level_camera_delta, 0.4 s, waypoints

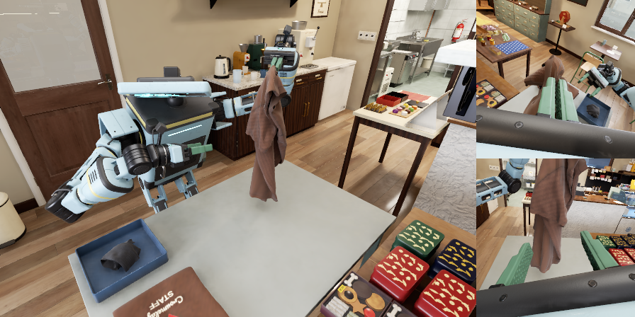R -114 411 759, 83 9 54, 54 -34 -77, 72. L 127 199 941, -28 27 -92, -96 0 29, 4. Base. Camera 1649, 0 51 86, 100 0 0

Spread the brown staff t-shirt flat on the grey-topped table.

R516470507523494512495 L500512496500521500499 B500500500
